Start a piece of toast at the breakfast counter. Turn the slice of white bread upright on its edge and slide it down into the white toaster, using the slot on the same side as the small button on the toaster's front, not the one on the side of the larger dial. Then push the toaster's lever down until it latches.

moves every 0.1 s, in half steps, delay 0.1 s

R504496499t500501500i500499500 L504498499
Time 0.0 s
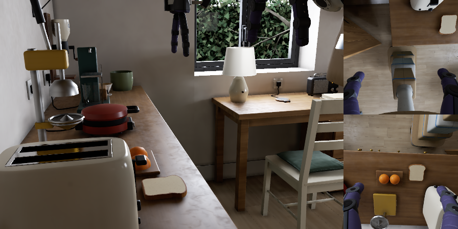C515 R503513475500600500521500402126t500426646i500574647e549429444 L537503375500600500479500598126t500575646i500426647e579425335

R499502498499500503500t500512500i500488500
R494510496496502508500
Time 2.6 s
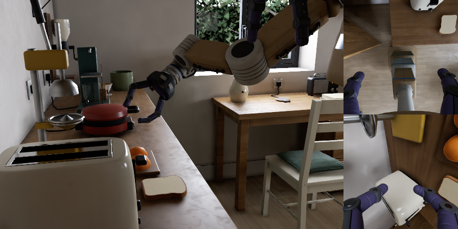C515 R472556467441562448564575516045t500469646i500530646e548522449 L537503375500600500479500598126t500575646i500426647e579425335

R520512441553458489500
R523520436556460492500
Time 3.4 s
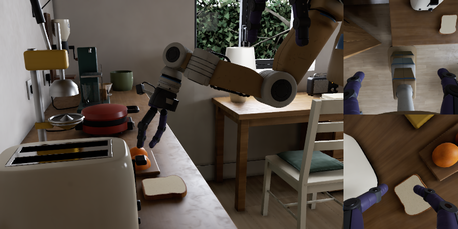C515 R482576446462592490532524592045t500469646i500530646e568539455 L537503375500600500479500598126t500575646i500426647e579425336

R537574484537458515500
R532564489530462513500
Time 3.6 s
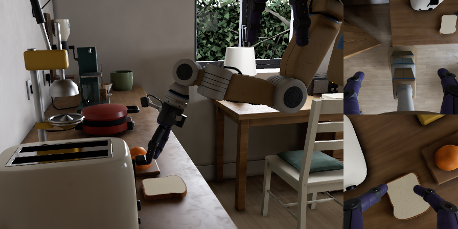C515 R486584444459591497516511598045t500469646i500530646e574543457 L537503375500600500479500598126t500575646i500426647e579425336

R525548494520470510500 L503498497
R520532497513480508500
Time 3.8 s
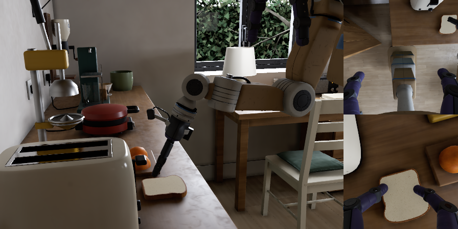C515 R488590444456590499505503600045t500469646i500530646e579545458 L537503375500600500479500598126t500575646i500426647e579425336

R514518497508488504500
hold
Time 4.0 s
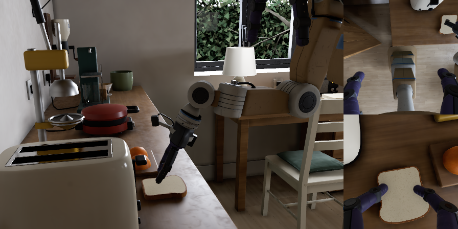C515 R490592444454589500500500600045t500469646i500530646e581545458 L537503375500600500479500598126t500575646i500426647e579425336

hold
hold
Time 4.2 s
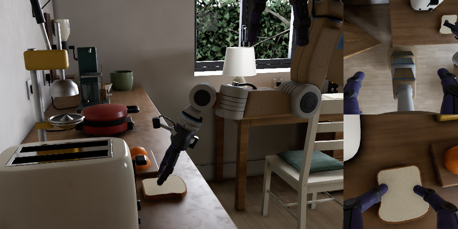C515 R490592444454589500499500600045t500469646i500530646e581545458 L537503375500600500479500598126t500575646i500426647e579425336

hold
hold
R504494501
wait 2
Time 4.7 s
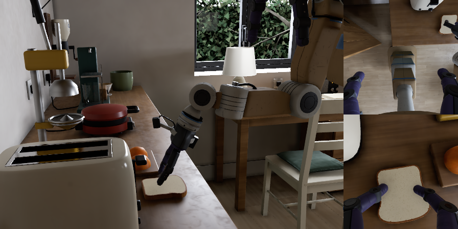C515 R490592444454589500500500600045t500469646i500530646e582546458 L537503375500600500479500598126t500575646i500426647e579425336

hold
R503502497
R503510497
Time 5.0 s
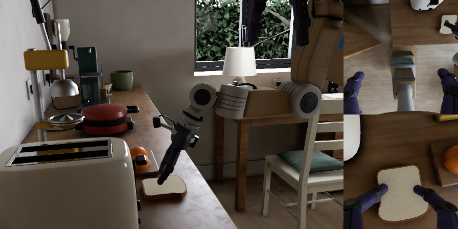C515 R490592444454589500500500600045t500469646i500530646e582546458 L537503375500600500479500598126t500575646i500426647e579425336

R504520499
R504524499
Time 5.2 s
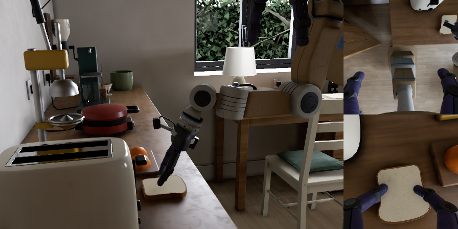C515 R490594444454589500500500600045t500469646i500530646e582546457 L537503375500600500479500598126t500575646i500426647e579425336

R510520499
R519512500
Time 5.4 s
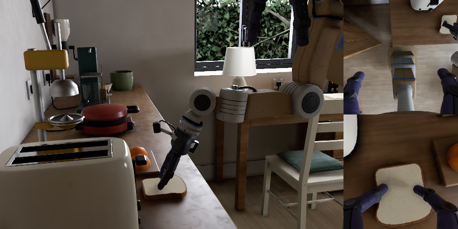C515 R490597444454589500500500600045t500469646i500530646e583546456 L537503375500600500479500598126t500575646i500426647e579425336

R537504503
R556500504
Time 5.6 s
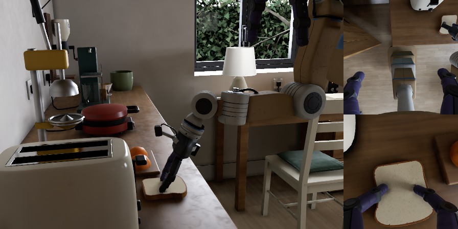C515 R492598444454589500500500600045t500469646i500530646e586547457 L537503375500600500479500598126t500575646i500426647e579425336

R570498506
R577498508
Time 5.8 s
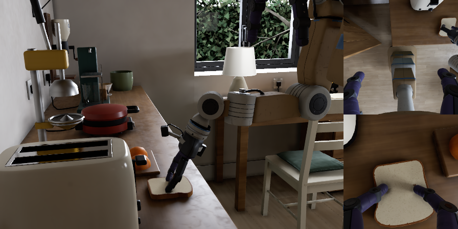C515 R498598444454589500499500600045t500469646i500530646e592548459 L537503375500600500479500598126t500575646i500426647e579425336

R578498508500500500500t500500501e559506537
R576498506
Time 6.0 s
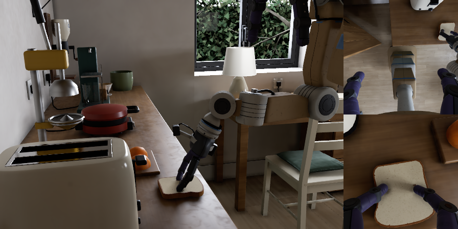C515 R506598445454589500499500600045t500469646i500530646e599549463 L537503375500600500479500598126t500575646i500426647e579425336

R565496504
R547492503
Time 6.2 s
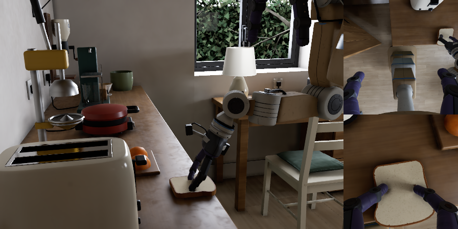C515 R514598446454589500499500600045t500469647i500530646e604549466 L537503375500600500479500598126t500575646i500426647e579425336

R531482504503494503500
R522472503507488508500
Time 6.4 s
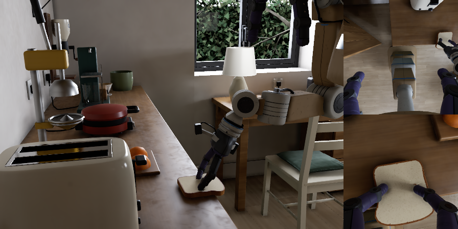C515 R518597446454589499499500600045t500469647i500530646e606548470 L537503375500600500479500598126t500575646i500426647e579425336

R524472503516474516500t500500499
R530480503522460522500
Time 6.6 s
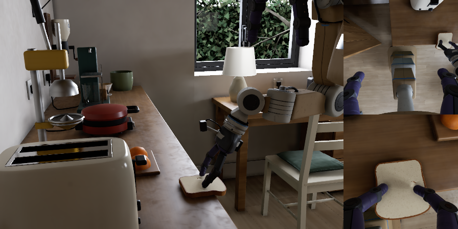C515 R520594447450587500493496600045t500469647i500530646e607547476 L537503375500600500479500598126t500575646i500426647e579425336

R534486506526452527500e543478572
R535488505527448531500e543470578
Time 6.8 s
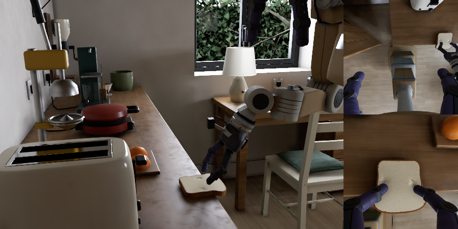C515 R522593447443582499479486597045t500469646i500530646e612545483 L537503375500600500479500598126t500575646i500426647e579425336

R533492504527446531500
R531494504527444531500
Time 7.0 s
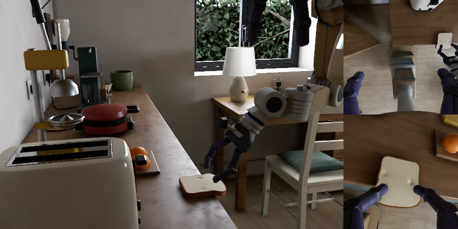C515 R526591448435576496463473589045t500469646i500530646e616542491 L537503375500600500479500598126t500575646i500426647e579425336

R529496505525446532500
R527498506523446532500
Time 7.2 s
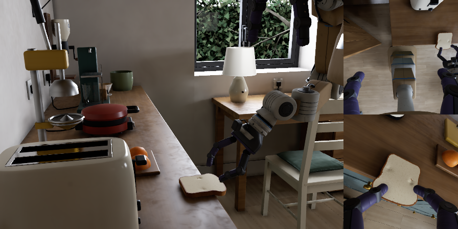C515 R528591449429569489450461577045t500469646i500530646e618537499 L537503375500600500479500598126t500575646i500426647e579425336

R523502507523444532500
R520506508523442530500
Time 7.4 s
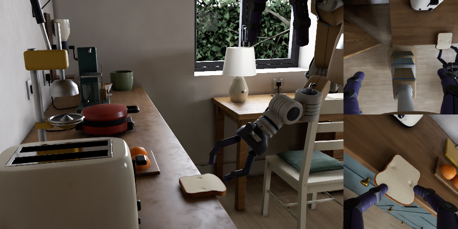C515 R531591449424562481441448562045t500469646i500530646e618532507 L537503375500600500479500598126t500575646i500426647e579425336

R517508507521444531500
R513510508521442531500
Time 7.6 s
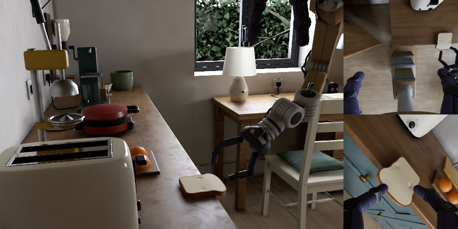C515 R532592450423556470437437545045t500469646i500530646e616528513 L537503375500600500479500598126t500575646i500426647e579425336

R511512509521444531500
R508514510521444533500
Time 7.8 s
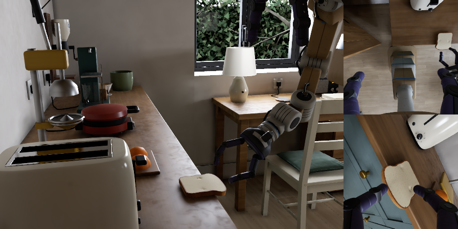C515 R533593450424551459437427527045t500469646i500530646e612525517 L537503375500600500479500598126t500575646i500426647e579425336

R504516511521444533500
R502516512521446533500
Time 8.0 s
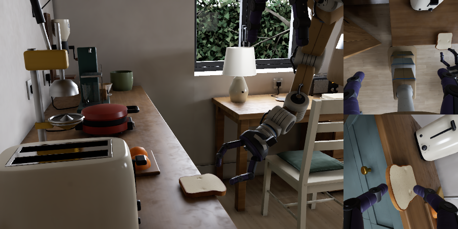C515 R534595451428546448443419508045t500469646i500530646e608523519 L537503375500600500479500598126t500575646i500426647e579425336

R500518513523446532500
R499520511523446532500
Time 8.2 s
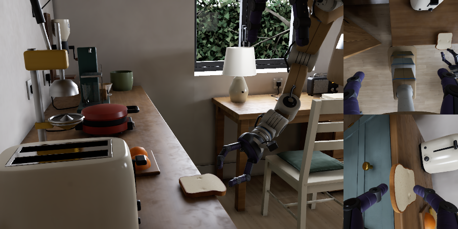C515 R534597452434542438452412491045t500469646i500530646e604522520 L537503375500600500479500598126t500575646i500426647e579425336

R494518506520452529500
R485514501514462523500
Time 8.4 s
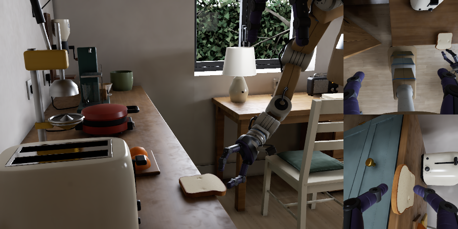C515 R534599453442540429466409476045t500469646i500530646e599522520 L537503375500600500479500598126t500575646i500426647e579425335

R477506489508476512500
R472500480504490505500
